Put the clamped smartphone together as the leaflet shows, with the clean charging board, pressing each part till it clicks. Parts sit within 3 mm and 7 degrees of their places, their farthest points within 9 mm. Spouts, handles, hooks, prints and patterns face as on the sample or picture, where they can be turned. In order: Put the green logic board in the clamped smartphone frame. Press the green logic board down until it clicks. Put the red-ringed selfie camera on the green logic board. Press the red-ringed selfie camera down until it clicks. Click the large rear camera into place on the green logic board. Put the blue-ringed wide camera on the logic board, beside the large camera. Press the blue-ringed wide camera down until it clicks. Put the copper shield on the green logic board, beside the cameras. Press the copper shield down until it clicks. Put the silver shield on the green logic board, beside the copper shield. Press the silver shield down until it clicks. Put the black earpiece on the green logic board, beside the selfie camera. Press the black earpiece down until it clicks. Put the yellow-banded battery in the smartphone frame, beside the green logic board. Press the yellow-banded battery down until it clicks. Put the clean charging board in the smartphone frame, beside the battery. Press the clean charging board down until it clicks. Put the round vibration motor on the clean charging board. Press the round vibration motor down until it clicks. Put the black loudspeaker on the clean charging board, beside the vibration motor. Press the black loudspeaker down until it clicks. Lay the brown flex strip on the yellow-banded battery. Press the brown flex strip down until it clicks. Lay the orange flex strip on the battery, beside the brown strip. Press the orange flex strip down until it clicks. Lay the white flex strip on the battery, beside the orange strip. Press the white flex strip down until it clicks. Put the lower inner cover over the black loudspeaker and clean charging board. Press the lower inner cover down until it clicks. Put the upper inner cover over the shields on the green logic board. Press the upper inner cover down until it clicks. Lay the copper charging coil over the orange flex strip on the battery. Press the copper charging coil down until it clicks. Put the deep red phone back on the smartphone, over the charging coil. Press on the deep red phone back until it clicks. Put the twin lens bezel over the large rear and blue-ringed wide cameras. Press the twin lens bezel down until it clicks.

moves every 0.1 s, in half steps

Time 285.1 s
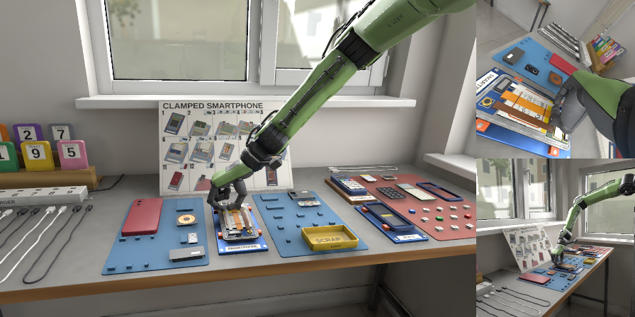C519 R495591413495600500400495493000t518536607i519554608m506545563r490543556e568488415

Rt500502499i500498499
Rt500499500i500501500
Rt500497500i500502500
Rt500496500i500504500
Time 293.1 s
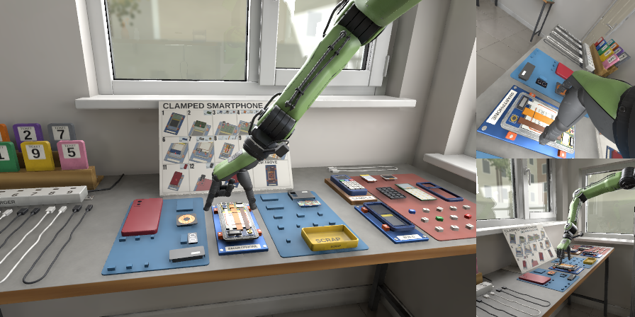C519 R498581401500600500400500492063t515493624i515599626m506543574r490540566e567476416

R475472464500494500500t500508501i500496500
R464460451500492500500t500505500i500501499
R459454445500492500500
R458452442500492500500i500504498
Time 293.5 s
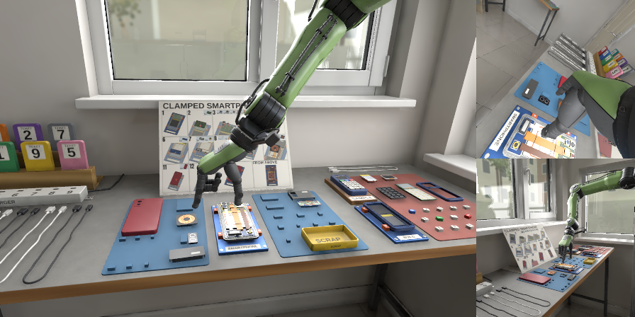C519 R491573392500600500401500487054t515499624i515593627m506543574r490540566e558469417

R459450445500490500500i500504498
R459450445500490500500i500504498
R460452446500492500500t500502501i500506499
R464456451500492500500t500507501i500502500m500500498r500500498
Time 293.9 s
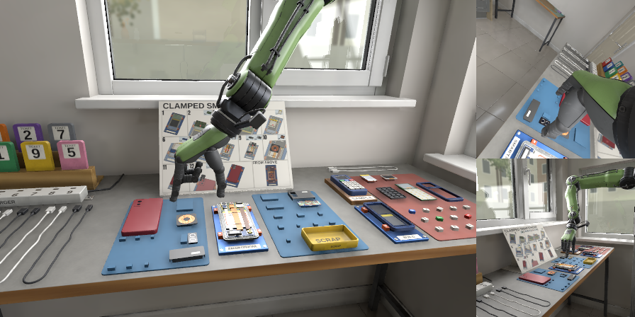C519 R481562379501600500402501480053t515501625i515595627m506543574r490540566e543458415

R470462460t500499500i500503498m499500500r499500500
R477472471499496502500m500500501r500500501
R487482480499496502500i500500499m500500501r500500501
Rt500502500
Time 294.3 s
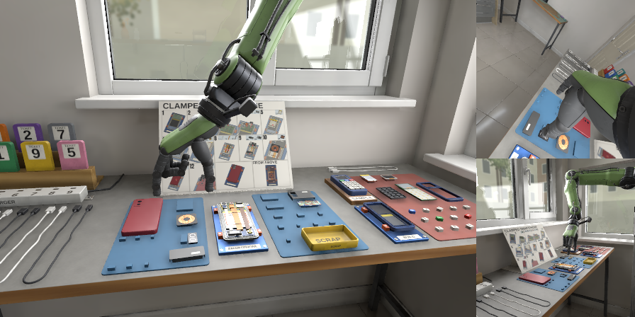C519 R477556373500600500403500477055t515500625i515596625m506543574r490540566e535451411

Rt500499500i500498500
hold
hold
R500504500
R500514500e498512499
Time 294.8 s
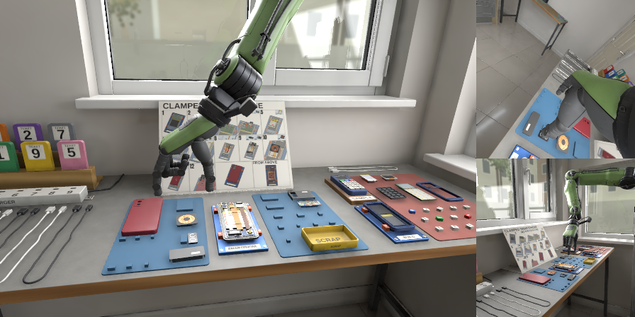C519 R477557374500600500403500477055t515499625i515594625m506543574r490540566e535452411

R500528500e497526498
R498542499e497536498
R498554499e494542498
R498556499e497544498
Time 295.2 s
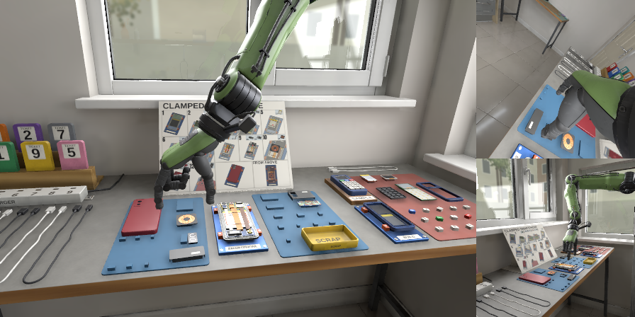C519 R478565374501600500403501477055t515499625i515594625m506543574r490540566e534459411

R498554496e498544499
R498550496e498544499
R497550498e498544499
R495552496e498544499
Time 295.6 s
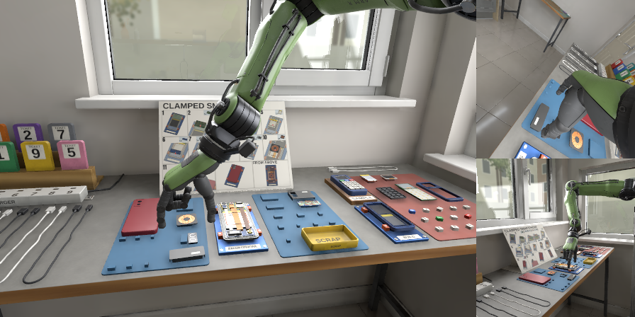C519 R478575374501600500403501477055t515499625i515594625m506543574r490540566e534469411

R495552496e498544499
R496544495e500544500
R498530496e502534501
hold
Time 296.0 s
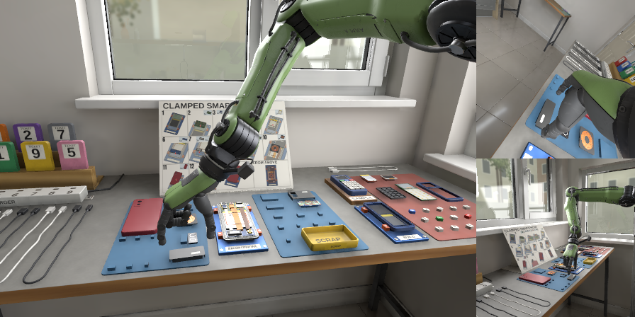C519 R477584374500600500403500477055t515499625i515594625m506543574r490540566e534478411

R500500500
hold
hold
hold
R500502500
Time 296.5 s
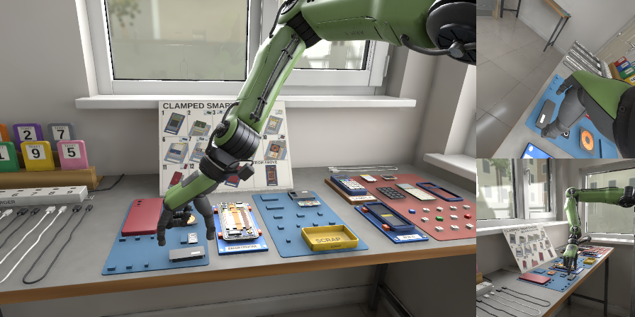C519 R477584374500600500403500477055t515499625i515594625m506543574r490540566e535479411

R500514500e498512499
R500528500e498528499
R500538500e498538499
R498538499e498536499
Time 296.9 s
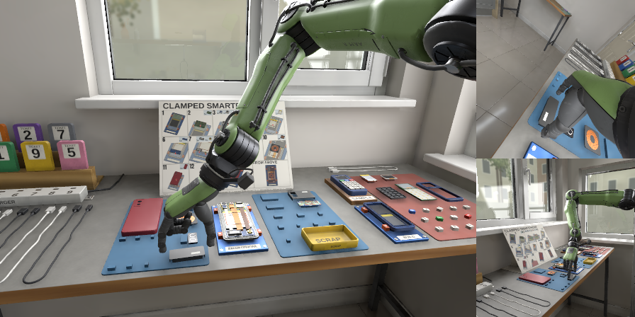C519 R477588374500600500403500477055t515499625i515594625m506543574r490540566e535484411

R498524499e498524499
R501508498
hold
hold
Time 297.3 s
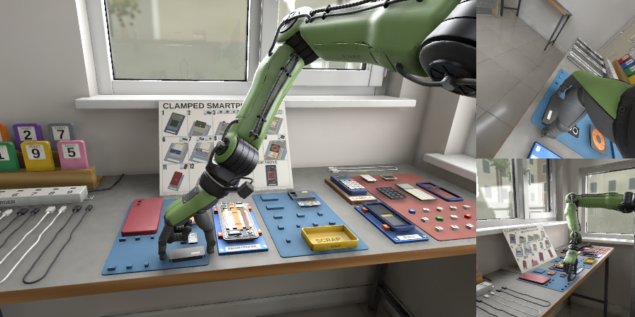C519 R477592373500600500403500477055t515499625i515594625m506543574r490540566e535487411

hold
Rt500503500i500497500
R500500500t500511500i500490500
Rt500503500i500496500
Rt500508500i500491500m500500497r500500498
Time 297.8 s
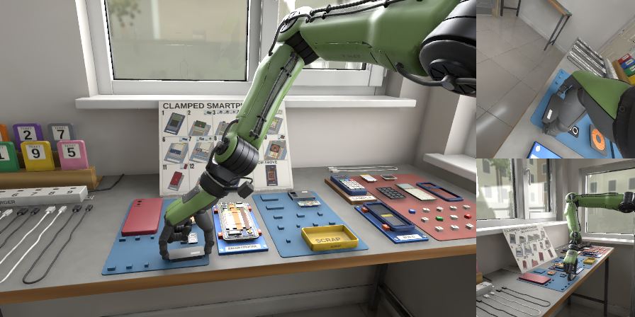C519 R477592374500600500403500477046t515505625i515589625m506543574r490540566e535487412

Rt500511500i500488500r500500497
Rm500500497r500500497
Rt501512500i501487500m500500497r500500497
Rm500500497r500500497
